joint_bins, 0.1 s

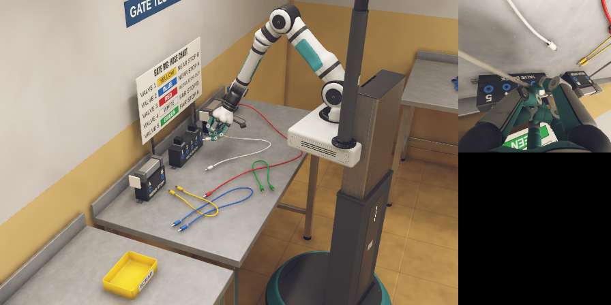R joints -4 40 115 76 30 -130, 585 156 967, 24 49 -84, 36 76 55, 17, tips 0 21 112, 9 -1 144, -15 -16 86, 3 -6 130, -10 -2 144. Torso joints 812. Base. Camera -715 1765 2131, 51 -69 -52, -80 -60 0

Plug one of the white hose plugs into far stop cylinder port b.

136 128 129 132 127 127 49 128 128 128 128 128 128 128 128 128 128 128 128 128 128 128 128 128 128 128
